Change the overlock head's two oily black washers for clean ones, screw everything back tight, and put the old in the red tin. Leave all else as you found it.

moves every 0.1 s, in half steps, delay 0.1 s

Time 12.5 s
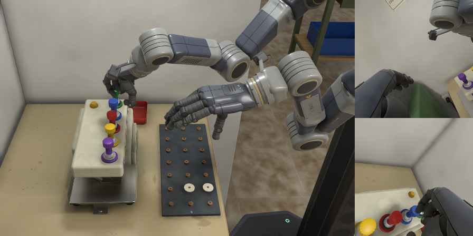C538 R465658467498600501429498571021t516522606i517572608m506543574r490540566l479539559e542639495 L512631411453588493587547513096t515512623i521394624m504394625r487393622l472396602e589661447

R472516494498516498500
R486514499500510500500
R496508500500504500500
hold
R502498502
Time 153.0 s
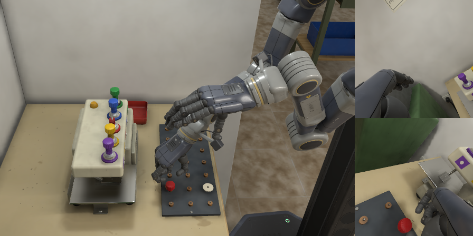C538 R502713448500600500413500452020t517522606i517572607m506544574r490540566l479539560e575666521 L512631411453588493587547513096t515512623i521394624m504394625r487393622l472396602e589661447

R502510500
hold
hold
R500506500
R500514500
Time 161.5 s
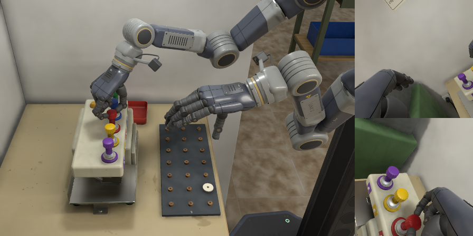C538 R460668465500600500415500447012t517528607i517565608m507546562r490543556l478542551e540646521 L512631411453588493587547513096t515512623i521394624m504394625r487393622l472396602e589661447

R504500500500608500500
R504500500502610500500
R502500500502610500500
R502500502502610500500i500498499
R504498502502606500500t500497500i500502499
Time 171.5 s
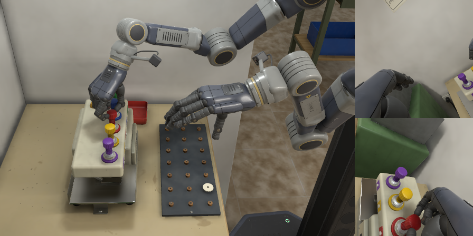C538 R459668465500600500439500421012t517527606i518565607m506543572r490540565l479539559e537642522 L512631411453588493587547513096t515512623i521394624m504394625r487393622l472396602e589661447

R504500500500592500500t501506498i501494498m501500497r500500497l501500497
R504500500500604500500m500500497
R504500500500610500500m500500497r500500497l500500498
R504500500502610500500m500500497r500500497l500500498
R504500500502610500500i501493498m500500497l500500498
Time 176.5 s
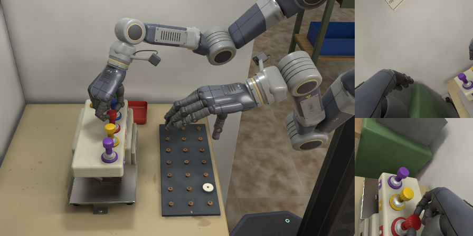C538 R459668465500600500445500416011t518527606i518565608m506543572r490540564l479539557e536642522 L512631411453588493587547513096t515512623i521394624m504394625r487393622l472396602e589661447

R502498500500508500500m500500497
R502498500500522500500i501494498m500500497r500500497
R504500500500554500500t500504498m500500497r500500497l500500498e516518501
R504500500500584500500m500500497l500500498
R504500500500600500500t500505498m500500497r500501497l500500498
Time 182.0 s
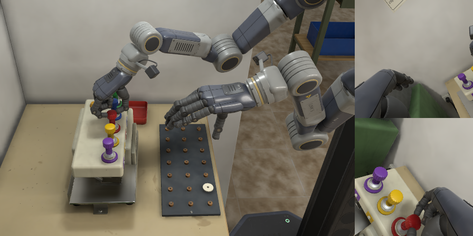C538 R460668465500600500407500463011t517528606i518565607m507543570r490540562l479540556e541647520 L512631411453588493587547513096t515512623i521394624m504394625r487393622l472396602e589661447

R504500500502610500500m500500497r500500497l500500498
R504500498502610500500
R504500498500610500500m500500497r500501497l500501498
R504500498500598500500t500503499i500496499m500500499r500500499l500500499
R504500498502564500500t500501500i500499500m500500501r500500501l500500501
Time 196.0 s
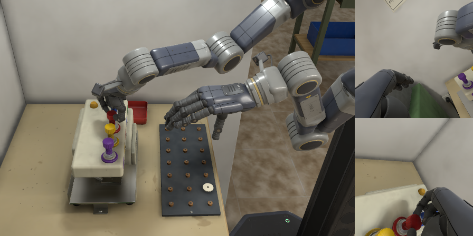C538 R460669465500600500430500572014t517526607i517567608m507544567r490540560l478540555e536633497 L512631411453588493587547513096t515512623i521394624m504394625r487393622l472396602e589661447

R502500502500402500500t500498500i499503500m500500502r500500501l500499501
R502498502500392500500m500500504r500500502l501499503
R500498502500392500500m500500505r500499503l501499503
R500498500500392500500m500500504r500499503
R500500500498392500500t501505500i501495500m500500503r500500504l500500503
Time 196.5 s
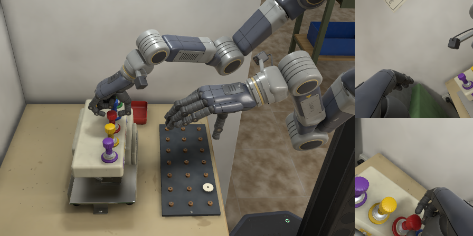C538 R460669465501600501401501485019t517523607i517571608m507544572r490540563l479539557e541646515 L512631411453588493587547513096t515512623i521394624m504394625r487393622l472396602e589661447

R500500500498394500500
R500498500498406500500i501495500
R500496500498436500500
R500496500498468500500t499499499i500499499
R502498500500498500500t499502498i500497498m500500498r500501498l500500498e494494506
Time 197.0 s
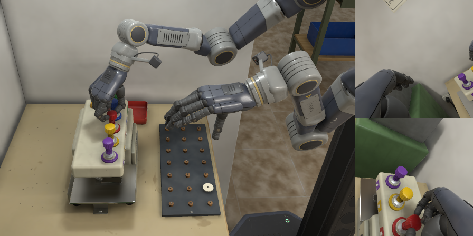C538 R459669465499600500443500418013t518527607i518566608m507544574r490540566l479539560e537642522 L512631411453588493587547513096t515512623i521394624m504394625r487393622l472396602e589661447

R502498500500530500500t499504497i500495497m500500497r500500497l501500497
R502500502500566498500t500505498i501496498
R504498500500592500500t501506498i501494498m500500497r500500497l501501497
R504498500500604500500t501505499i501494499m500500497r500500497
R504500500500608500500t501505498m500500497l500500498
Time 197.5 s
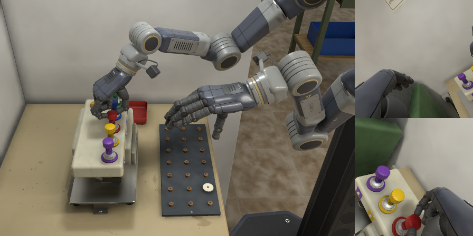C538 R460669465500600500405500469011t517528606i518565607m507544570r490540562l479540556e541647519 L512631411453588493587547513096t515512623i521394624m504394625r487393622l472396602e589661447

R504500500500610500500m500500497r500500497l500500498
R504500498502610500500i501494498m500500497l500500498
R504500498502610500500m500500497r500501497l500501498
R504500498500602500500t500504498i500496498r500500499l500500499
R504500498500570500500t500501500i500499500m500500501r500500501l500500501
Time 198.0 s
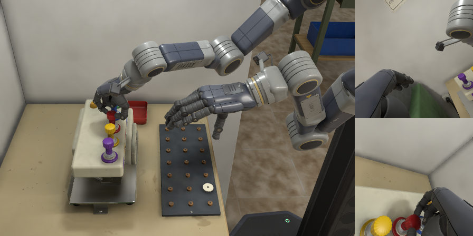C538 R460669465500600500419500558011t517528607i518565608m507544566r491541558l479540553e538640504 L512631411453588493587547513096t515512623i521394624m504394625r487393622l472396602e589661447

R504500500502536498500t501499500i500501500m500500502
R504500502502504498500t501497500i500502500
R504500502500474498500t501495501i500503500
R502500504500436498500t500496500i500503500e510546557
R500498504500406500500t500498500
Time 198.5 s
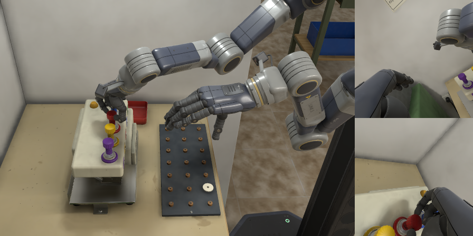C538 R460669465501600500424500565016t517524607i518568608m507544567r491540560l478540554e537635498 L512631411453588493587547513096t515512623i521394624m504394625r487393622l472396602e589661447

R502498502498394500500m500500503r500500502l500500502
R502498500498390500500i499501500m500500505r500499503
R500500500500390500500m500500505l500500503
R500500500500392500500t500505500i500495500m500500505r499500505l501499504
R500498500498394500500
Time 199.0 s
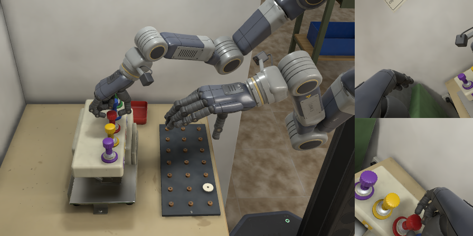C538 R460669465501600501405501468018t517523607i517570608m507544572r491539563l478540557e541647517 L512631411453588493587547513096t515512623i521394624m504394625r487393622l472396602e589661447

R498496500498402500500
R500496500498430500500t501503500i500500499
R502498498498460500500t500499499i500498499
R502498500498482500500t500502498i501496498m500500498r500501498l500500498
Rt500503498i501494498m500500497r500500497
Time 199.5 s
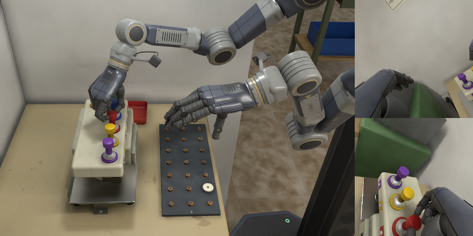C538 R460669465500600500445500417013t518527607i517565607m507544574r490540566l479539560e536642522 L512631411453588493587547513096t515512623i521394624m504394625r487393622l472396602e589661447

Rt500502499i501497499m500500497l501500497
Rm500500497r500500497
Rm500500497r500500497l501500498
R502498500i500497499m500500497l500500498
R502498500500506500500m500500497r500501498e498496504
R502498500500516500500e502502506
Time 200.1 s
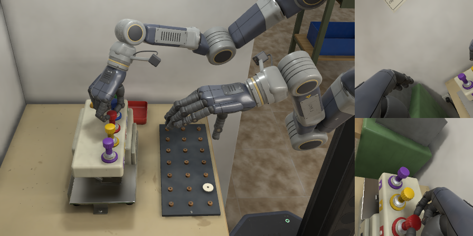C538 R459669465500600500445500416011t518527606i518564607m507544569r490540561l479539556e536642522 L512631411453588493587547513096t515512623i521394624m504394625r487393622l472396602e589661447

R502498502500542500500
R504500502502576500500l500501499
R504500500502598500500
R504500500500606500500t501502499
R504500500500608500500t501503499i500496499r500501499
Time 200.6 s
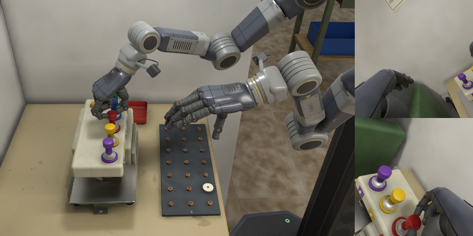C538 R460669465500600501406500465011t517527606i518565607m507544567r490541560l478540554e541647518 L512631411453588493587547513096t515512623i521394624m504394625r487393622l472396602e589661447

R504498500500610500500i501495499m500501498r500501498l500501499
R504498500500610500500i501495498l500501498
R504498496502610500500t503503498m500500497r500501497
R504498498502594500500t502502499i500497499m500500499r500500499
R504498500502562500500t500500499i499500500m500500501r500500501l500499501
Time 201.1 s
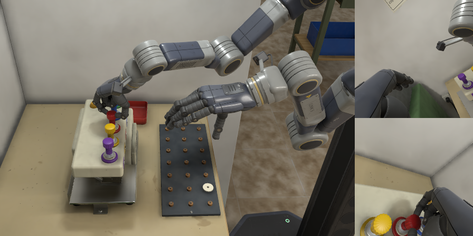C538 R460669465500600500422500562011t516528606i518564608m507544565r490542558l478541552e537636499 L512631411453588493587547513096t515512623i521394624m504394625r487393622l472396602e589661447

R506498502t499498500i500501500m500500502
R506498504500496500500t499496501i500503500
R504498504500464500500t499495501i500504500
R502500502500424498500t499497500e513550565
R500500500500400498500t500499500m500500502r500500502l501500502
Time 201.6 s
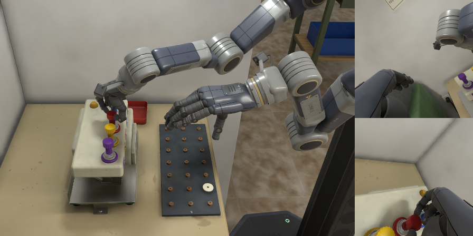C538 R460669465500600500426500567016t516525607i518568608m507544566r490542559l478540554e537636499 L512631411453588493587547513096t515512623i521394624m504394625r487393622l472396602e589661447

R500500502500392500500m500499505r500499504l500500503
R500498502498390500500t501500500m500500505r500499504
R500498500498390500500m500500505r500498503l500500502
R500498500498392500500t502503499i500499499m500500504r500499504l501499504
R500498500498396500500t501504499i500496499m500500502r500500502l501499502
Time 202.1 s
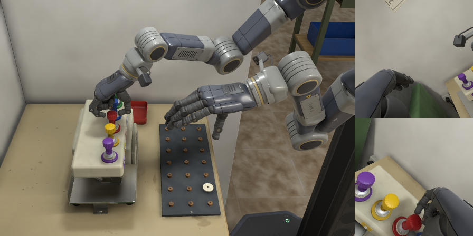C538 R460669465501600501404501472018t516523607i517569608m507544572r490541563l478540556e541647518 L512631411453588493587547513096t515512623i521394624m504394625r487393622l472396602e589661447

R500496498498408500500t501505500i500496500m500500501r500500502l501499502
R500496498498438500500t500504499i500496499m500500499r500500499
R502498500498470500500t501507497i501494497m500500497r500500497l500500497
R502498500498492500500t501511495i502490495l501500497
R500498500498508500500m500500497r500500497
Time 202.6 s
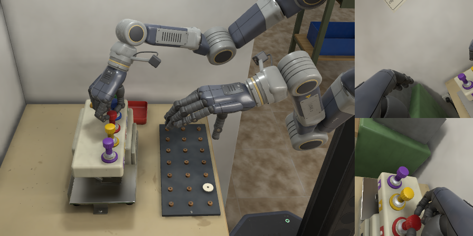C538 R460669465500600501444500417011t518528606i518565607m507544572r490540564l479539558e536642523 L512631411453588493587547513096t515512623i521394624m504394625r487393622l472396602e589661447

R502496500500522500500t501512496i502489496m500500497r500500497l501501498e504506506
R502496500500534500500m500500497l500500498
R500498502500544500500t502513495i502488495m500500497r500500497l500500498
R502498502500552500500m500500497r500500497l500500498
R502498502500554500500
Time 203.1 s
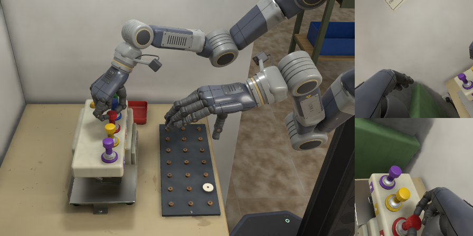C538 R460669465500600500423500437011t516528607i518564607m507544568r490540560l479539554e540646522 L512631411453588493587547513096t515512623i521394624m504394625r487393622l472396602e589661447

R502498500500554500500m500500497r500501498l500501498
R502498500502556500500
R502500502500554500500
R502500502500550500500m500501498r499501499l500501499
R502500502500544498500
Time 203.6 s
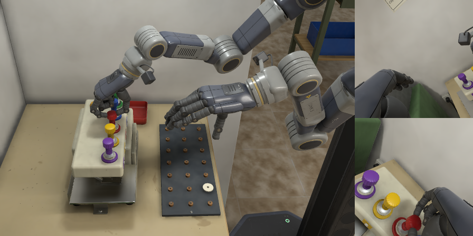C538 R460669465499600500402499482011t515528607i519565608m507544564r491541558l479540552e541647517 L512631411453588493587547513096t515512623i521394624m504394625r487393622l472396602e589661447

R502500500500534498500
R502500500500522500500t505513494r500501499l500501499
R502500500500512500500
hold
hold
